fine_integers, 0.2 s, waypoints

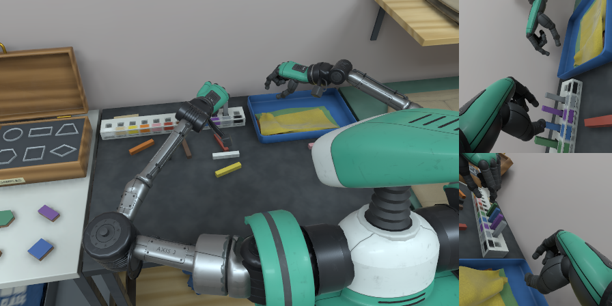R 724 29 904, 31 36 -88, 56 68 48, 17, tips 15 24 124, 15 69 126, 6 43 74, -10 40 66, -21 39 59. L 659 232 918, 64 7 -76, -54 74 -39, 14, tips 15 -26 124, 15 -67 126, 6 -43 74, -10 -40 66, -22 -39 59. Base. Camera -183 343 1593, 69 -13 -72, -18 -98 1
72406,2893,90405,9750,27177,6840,1680,1479,2420,12431,1529,6865,12580,632,4336,7450,-991,4000,6615,-2096,3915,5931,65918,23171,91755,-9053,22808,-2393,1418,1456,-2583,12390,1496,-6703,12594,584,-4300,7430,-965,-4045,6560,-2168,-3892,5909,0,0,0

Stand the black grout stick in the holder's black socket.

72412,2897,90384,9752,27178,6834,1682,1530,2480,12359,1507,6887,12581,598,4340,7485,-931,4007,6585,-2141,3911,5894,65474,24158,91958,-11127,22446,-2847,1383,1462,-2580,12387,1474,-6686,12590,569,-4315,7458,-1043,-4045,6546,-2137,-3909,5849,23,0,0
